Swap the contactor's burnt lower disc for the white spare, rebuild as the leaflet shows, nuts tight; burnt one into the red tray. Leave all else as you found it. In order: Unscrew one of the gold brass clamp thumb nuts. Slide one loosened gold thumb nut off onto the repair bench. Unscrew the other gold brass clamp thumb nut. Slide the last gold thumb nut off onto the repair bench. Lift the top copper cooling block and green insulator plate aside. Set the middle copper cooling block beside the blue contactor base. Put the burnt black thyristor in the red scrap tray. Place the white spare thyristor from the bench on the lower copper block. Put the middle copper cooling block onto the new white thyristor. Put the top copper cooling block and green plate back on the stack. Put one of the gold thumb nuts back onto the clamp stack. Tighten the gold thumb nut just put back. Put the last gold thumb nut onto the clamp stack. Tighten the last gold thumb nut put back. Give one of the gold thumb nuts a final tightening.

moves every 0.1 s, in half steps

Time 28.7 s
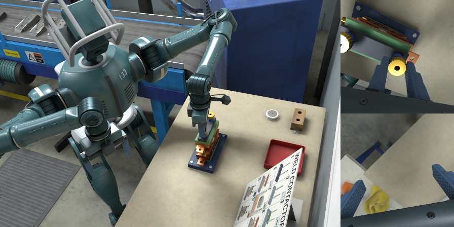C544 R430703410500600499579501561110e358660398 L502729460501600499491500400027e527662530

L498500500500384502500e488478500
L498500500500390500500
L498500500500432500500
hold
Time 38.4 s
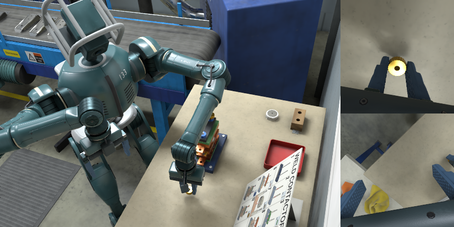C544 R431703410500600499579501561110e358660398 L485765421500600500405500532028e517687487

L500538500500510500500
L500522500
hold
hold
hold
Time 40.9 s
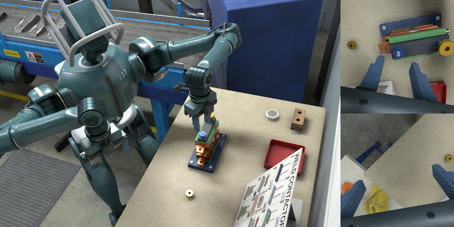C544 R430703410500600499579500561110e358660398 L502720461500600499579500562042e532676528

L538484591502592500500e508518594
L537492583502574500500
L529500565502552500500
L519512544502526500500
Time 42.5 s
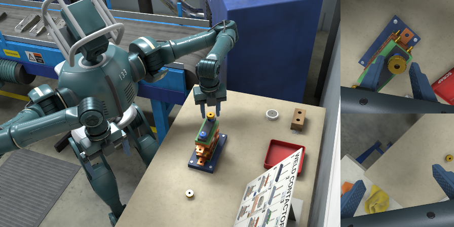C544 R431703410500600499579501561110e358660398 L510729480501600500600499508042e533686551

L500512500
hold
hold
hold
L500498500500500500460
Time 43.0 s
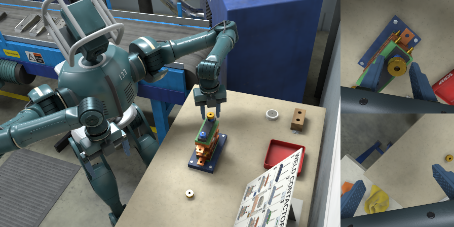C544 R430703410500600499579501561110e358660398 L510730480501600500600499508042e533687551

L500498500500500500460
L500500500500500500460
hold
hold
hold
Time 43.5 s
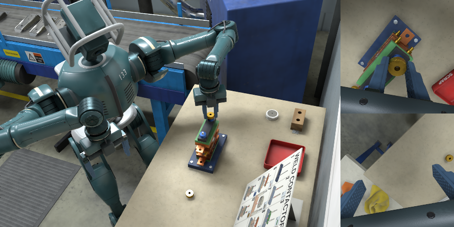C544 R430703410500600499579501561110e358660398 L510730480500600500600500508027e533687551

L500500500500472500500
L500500500500424500500
L500500500500394500500e498490502
L500500498500384500500
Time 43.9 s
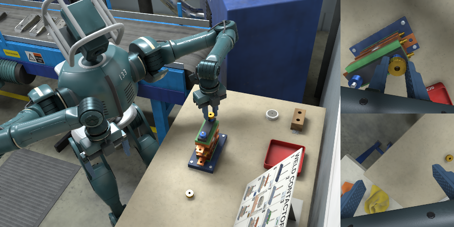C544 R430703410500600499579501561110e358660398 L510730480500600500585500552027e533686551

L500500500500382500500
L500500500500382500500
L500500500500382500500e498492500
L500500500500384500500
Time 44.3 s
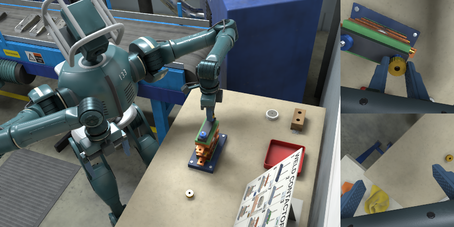C544 R430703410500600499579501561110e358660398 L510730480500600500512500599027e533685551

L500500500500384500500
L500500500500384500500
L500500500500384500500e498492502
L500500500500384500500
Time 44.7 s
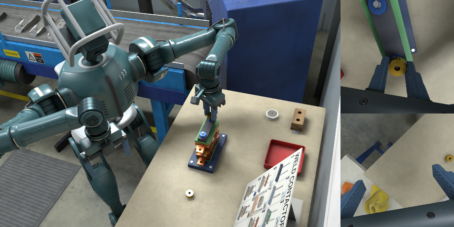C544 R430703410500600499579501561110e358660398 L510730480500600500431500572027e532684552

L500500500500384500500
L500500500500382500500
L500500500500384500500e498492500
L500500500500384500500
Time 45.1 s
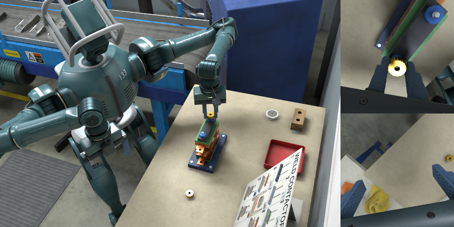C544 R430703410500600499579501561110e358660398 L510730480500600499400500492027e532683552

L500500500500384500500
L500500500500384500500e498492500
L500500498500382500500
L500500498500384500500
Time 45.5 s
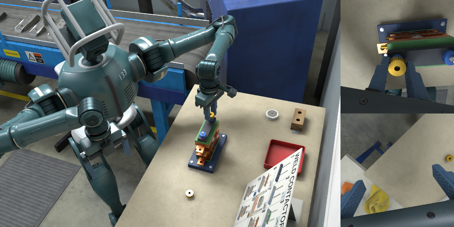C544 R430703410500600499579501561110e358660398 L510730480501600499442500418027e532681552

L500500498500384500500
L500500498500384500500e498490500
L500500498500384502500
L500500498500384502500
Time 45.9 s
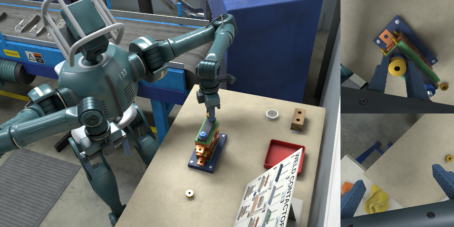C544 R430702410500600499579501561110e358660398 L510730480501600500527500404027e532680552

L500500498500410500500
L500500498500456500500
hold
hold
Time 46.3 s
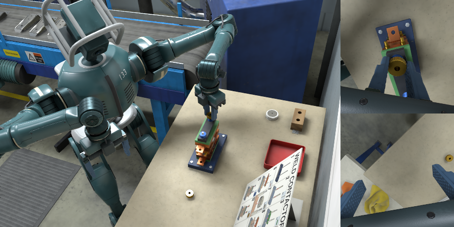C544 R430703410500600499579501561110e358660398 L510730480501600500563499423027e532680552

L500500498500500500510
hold
hold
hold
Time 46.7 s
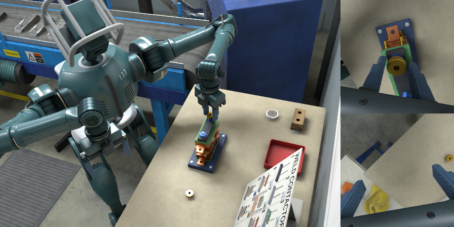C544 R430703410500600499579501561110e358660398 L510730479501600500564499423037e532680552

L500500500500510500500
L500500500500550500500
L500500500500592500500e500500502
L500500500500612500500
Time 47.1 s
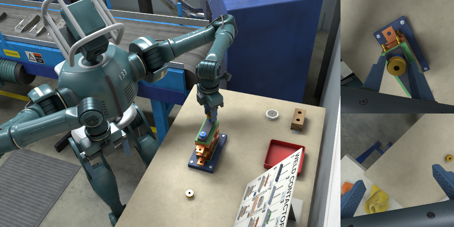C544 R430703410500600499579501561110e358660398 L510730479500600500532500405037e532680552

L500500500500616500500
L500500500500618500500
L500500500500616500500e502504502
L500500500500616500500
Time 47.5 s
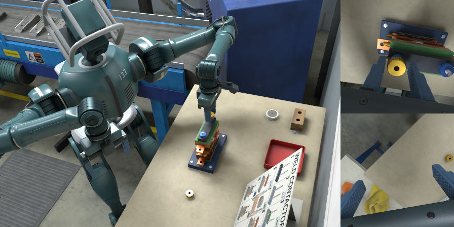C544 R431702410500600499579501561110e358660398 L510730479500600500447500415037e532682552

L500500500500618500500
L500500500500616500500e500500502
L500500500500616500500
L500500500500616500500
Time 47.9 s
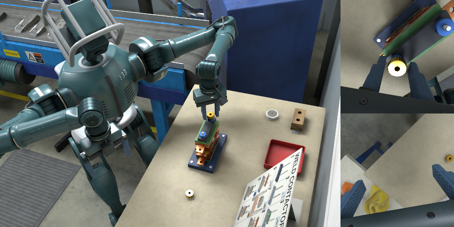C544 R430703410500600499579501561110e358660398 L510730479501600500401501488037e532682552

L500500500500616500500
L500500500500616500500e502506502
L500500502500616502500
L500500500500618502500e500502500
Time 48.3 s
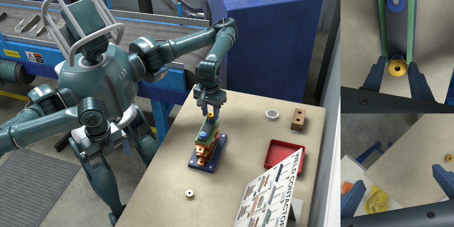C544 R430703410500600499579501561110e358660398 L510730480500600500428501569037e532684551

L500502500500616500500
L500500500500616500500
L500500500500616500500e500500500
L502500500500616500500
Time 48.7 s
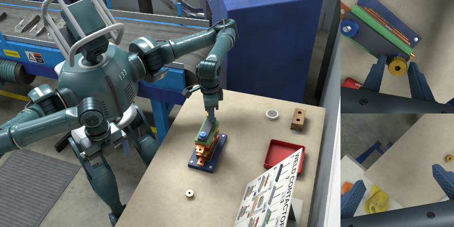C544 R430703410500600499579501561110e358660398 L510730479500600500507500600037e533685551

L500500500500618500500
L500500500500616500500
L500500500500616500500
L500500500500616500500e500500500
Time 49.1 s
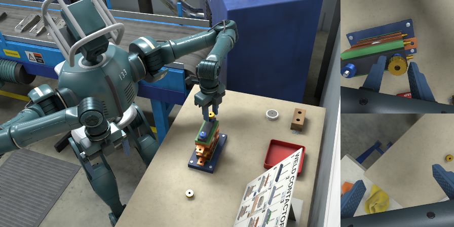C544 R430703410500600499579501561110e358660398 L510730479500600500582500557037e533686551

L500500500500608500463
L500500500500566500500
L500500500500524500500
hold
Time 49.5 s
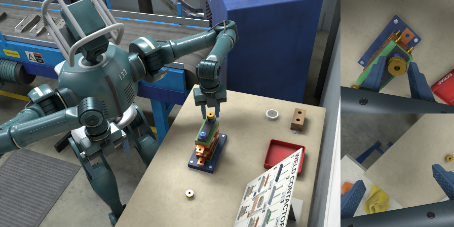C544 R431703410500600499579501561110e358660398 L510730479500600500600500508037e533686551

L500500500
hold
hold
hold
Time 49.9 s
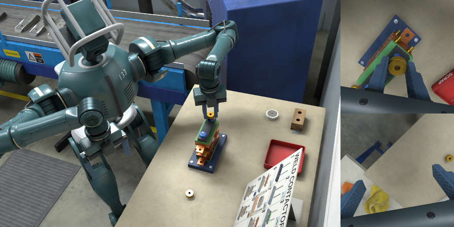C544 R430703410500600499579501561110e358660398 L510730479500600500600500508028e533686551

L500500500500490500500
L500500500500450500500
L500500500500408500500
L500500500500388500500e498490502
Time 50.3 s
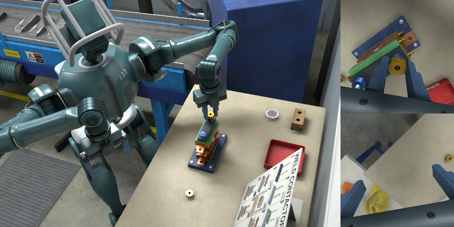C544 R431703410500600499579501561110e358660398 L510730479500600499590500543028e533686551

L500500500500384500500
L500500500500384500500
L500500500500384500500
L500500500500384500500e498492500
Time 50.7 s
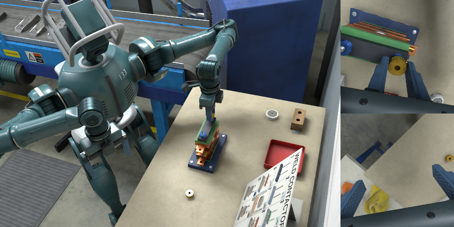C544 R431703410500600499579501561110e358660398 L510730480500600500524500597028e533685551

L500500500500382500500
L500500500500382500500
L500500498500382500500
L500500498500384500500e498490498
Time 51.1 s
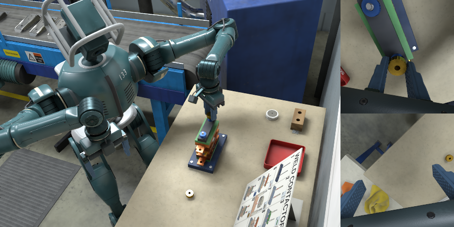C544 R430703410500600499579501561110e358660398 L510730480501600500440501580028e532684552

L500500498500384500500
L500500498500384500500
L500500498500382500500
L500500498500382500500e498492500
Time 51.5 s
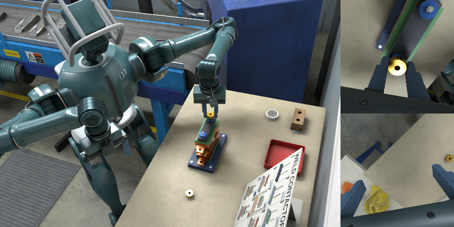C544 R430703410500600499579501561110e358660398 L510730480501600500400501504028e532683552

L500500498500384500500
L500500498500384500500
L502500498500384500500
L502500498500382500500e498490502
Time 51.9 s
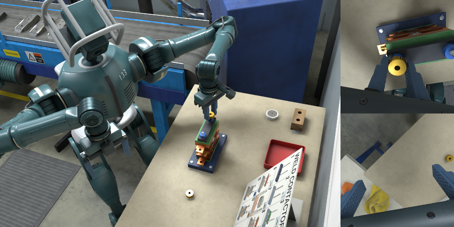C544 R430703410500600499579501561110e358660398 L510730480500600500433500425028e532682552

L502500498500382500500
L502500498500382500500
L502500498500384500500
L502500498500384500500e498490502
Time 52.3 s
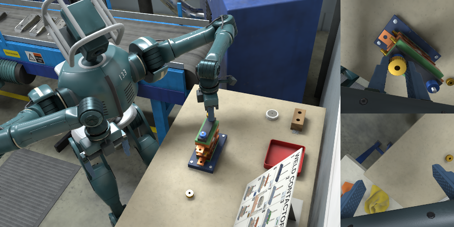C544 R430703410500600499579501561110e358660398 L510730480500600500516500401028e532681552

L502500498500392500500
L502500498500432500500
L502500500500476500500
L502500500500496500500
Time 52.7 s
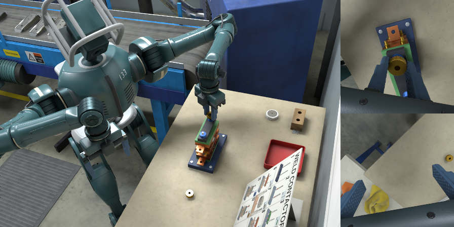C544 R430703410500600499579501561110e358660398 L510730480500600500563500422028e531679552

hold
L502500500500500500510
L502500500500500500509
hold
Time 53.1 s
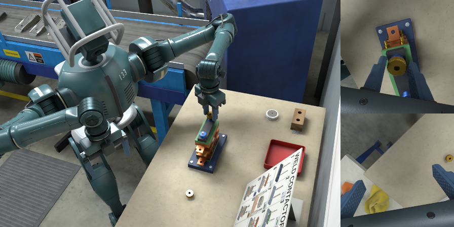C544 R431703410500600499579501561110e358660398 L510730480500600500564500423038e531680552

hold
L500500500500510500500
L500500500500550500500
L500500500500592500500
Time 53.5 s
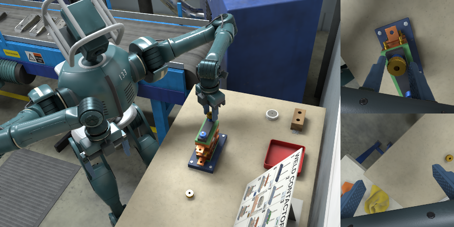C544 R430703410500600499579501561110e358660398 L510730480500600500550500413037e531680552

L500500500500612500500
L500500500500616500500e500498500
L500500500500618500500
L500500500498618500500
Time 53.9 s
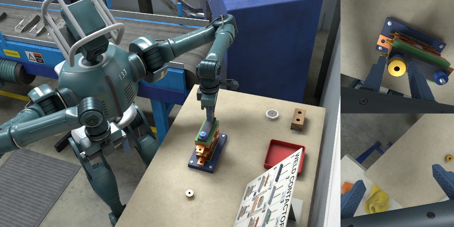C544 R430703410500600499579501561110e358660398 L510730479500600500466500406037e532681552

L500502500500616500500
L500500500500616500500
L500500500500616500500e500500500
L500500500498616500500
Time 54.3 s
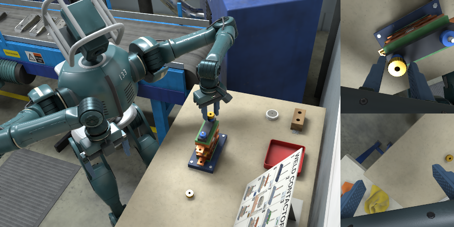C544 R430703410500600499579501561110e358660398 L510730480500600500406500466037e532682552

L500500500498618500500
L500500500500616500500
L500500500500616500500e500500498
L500500500500618500500
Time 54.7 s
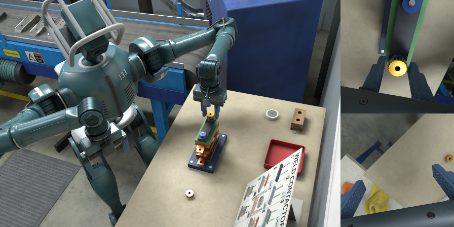C544 R431703410500600499579501561110e358660398 L510730479500600500414500552037e532683552

L500500500500616500500
L500500500500616500500
L500500500500616500500
L500500500500616500500e500500500
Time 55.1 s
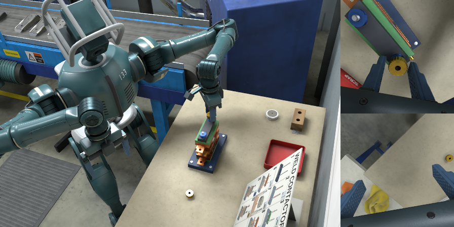C544 R431703410500600499579501561110e358660398 L510730479500600500485500599037e533685551

L500500500500616500500
L500500500500616500500
L500500500500618500500
L500500500500616500500e500500500
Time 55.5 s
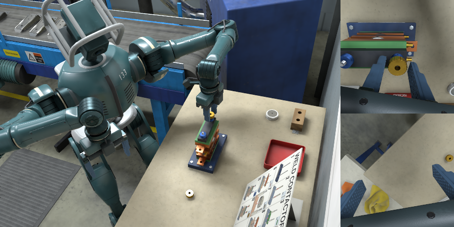C544 R430703410500600499579501561110e358660398 L510730479500600500568500574037e533686551

L500500500500616500500
L500500500500608500463
L500500500500566500500
L500500500500522500500
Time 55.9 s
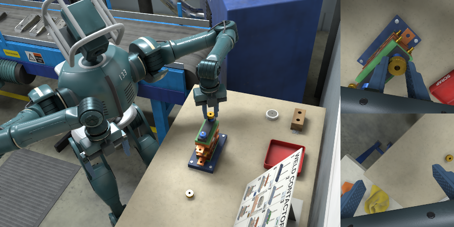C544 R430703410500600499579501561110e358660398 L510730479500600500599500510028e533686551

hold
L502500500500492500500
L500500500500450500500
L500500500500406500500e498490500
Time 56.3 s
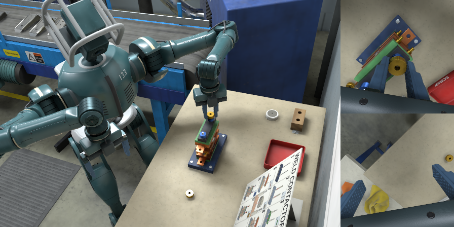C544 R430703410500600499579501561110e358660398 L510730479500600500597500524027e533687551

L500500500500388500500
L500500500500386500500
L500500500500384500500
L500500500500382500500e498492502
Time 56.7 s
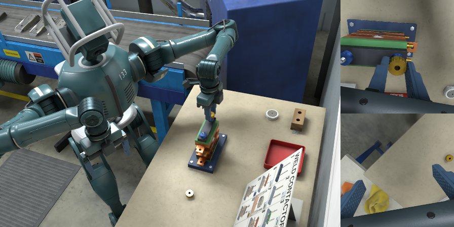C544 R431703410500600499579501561110e358660398 L510730480500600499544500590027e533685551

L500500500500384500500
L500500500500384500500
L500500500500384500500
L500500498500384500500e498490498
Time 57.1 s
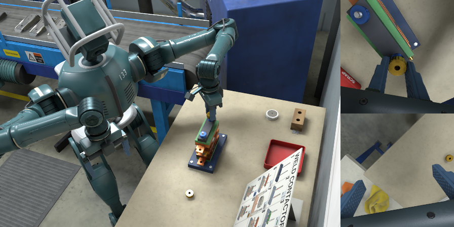C544 R430703410500600499579501561110e358660398 L510730480501600499459501591027e532684552

L500500498500384500500
L500500498500384500500
L500500498500384500500
L500500498500384500500e498490500
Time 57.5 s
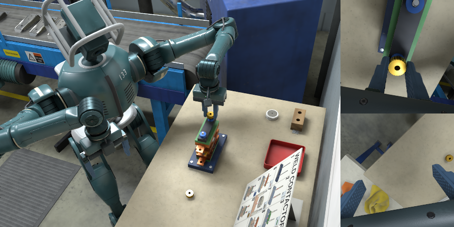C544 R430703410500600499579501561110e358660398 L510730480501600500403501526027e532683552

L500500498500384500500
L500500498500382500500
L500500498500382500500
L502500498500382500500
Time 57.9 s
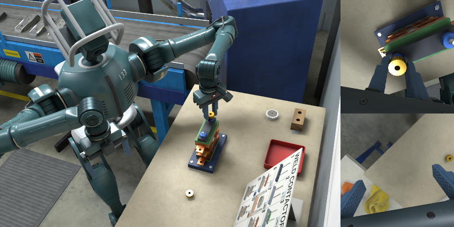C544 R430703410500600499579501561110e358660398 L510730480500600500419500441027e532682552

L502500498500384500500e498490502
L502500498500382500500
L502500498500384500500
L502500498500384500500
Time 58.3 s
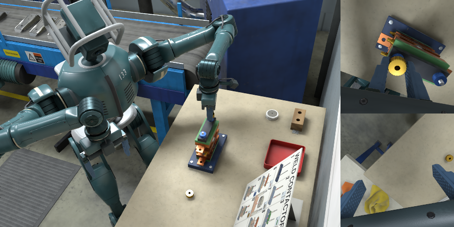C544 R430703410500600499579501561110e358660398 L510730480500600500493500400027e532681552

L502500498500382500500e498492502
L502500498500392500500
L502500498500432500500
hold
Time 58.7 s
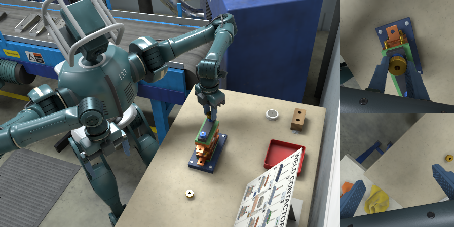C544 R430703410500600499579501561110e358660398 L510730480500600499562500421027e531680552

L502500500500496500500
hold
L502500500500500500510
hold
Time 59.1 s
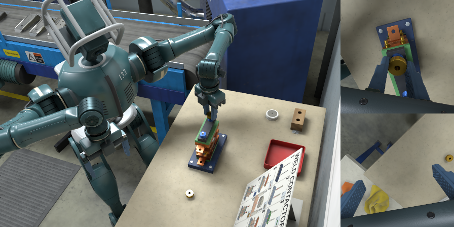C544 R430703410500600499579501561110e358660398 L510730480500600499564499423027e531680552

hold
hold
L500500500500510500500
L500500500500550500500
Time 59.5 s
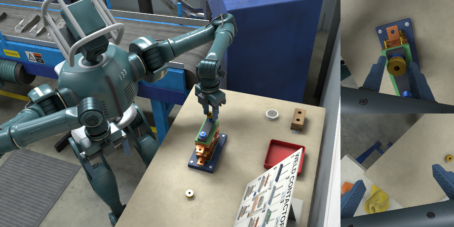C544 R430703410500600499579501561110e358660398 L510729480500600499561499421037e531680553

L500500500500592500500
L500500500500612498500e500500498
L500500500500616498500
L498500500500616500500
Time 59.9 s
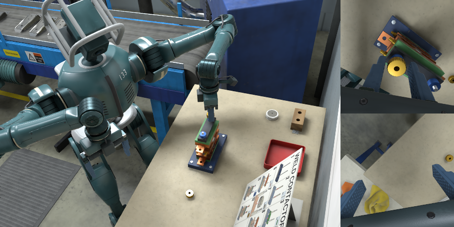C544 R430703410500600499579501561110e358660398 L510729479501600500488500401037e532681552

L500500500500616500500
L502500500500616500500e500500500
L500500500500618500500
L500500500500618500500
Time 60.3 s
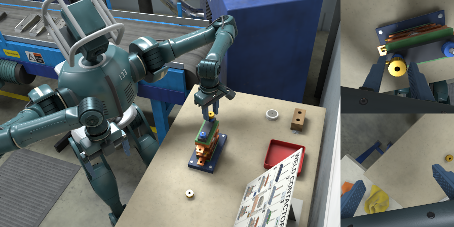C544 R430703410500600499579501561110e358660398 L510729479500600500416500446037e532682552

L500500500500616500500
L500500500500616500500
L500500500500618500500e500500500
L500500500500618500500
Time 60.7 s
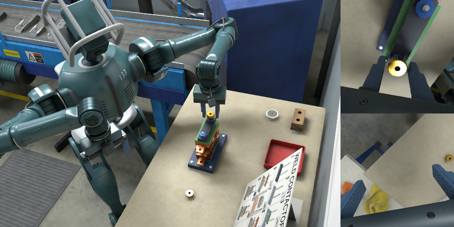C544 R431703410500600499579501561110e358660398 L510729479501600500405501532037e532683551

L500500500500616500500
L500500500500616500500
L500500500500616502500e500500502
L500500500500618502500
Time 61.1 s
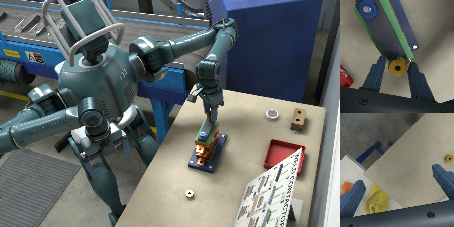C544 R431703410500600499579501561110e358660398 L510729479500600500464500593037e532684551

L500500500500616500500
L500500500500616500500
L500500500500616500500
L500500500500616500500e500498500
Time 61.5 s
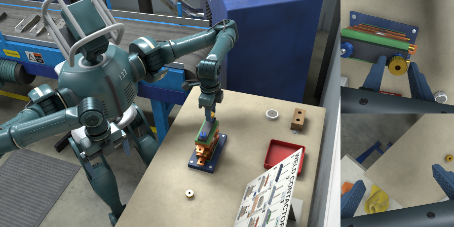C544 R430703410500600499579501561110e358660398 L510729479500600500549500587037e533686551

L500500500500618500500
L500500500500616500500
L500502500500608500463
L500500500500566500500
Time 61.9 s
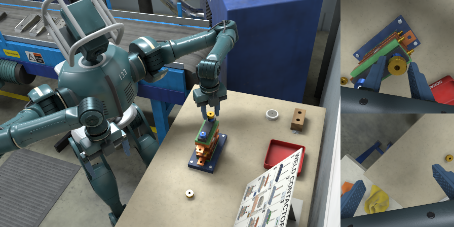C544 R431703410500600499579501561110e358660398 L510730479500600500598500519034e533686551

L500500500500522500500
hold
L500500500500492500500
L500500500500450500500
